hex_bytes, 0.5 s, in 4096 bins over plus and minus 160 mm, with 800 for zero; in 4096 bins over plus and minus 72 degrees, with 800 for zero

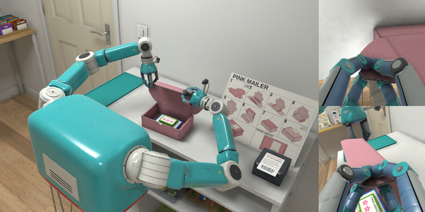R 129 751 1219, -61 9 79, 46 85 26, 2, tips 0 -4 121, 7 0 118, 0 11 120, -10 0 120. L -35 803 1365, 13 98 -12, 97 -10 20, 0, tips 0 6 122, 7 0 123, 0 -7 123, -8 0 122. Base. Camera 968, 1 56 83, 100 -1 0

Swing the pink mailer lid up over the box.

7658BC8048CA8C74F7FFF80080080080080080080680D8068007F3806800800800800800800FFF800800800800800800800800800800800800800800800
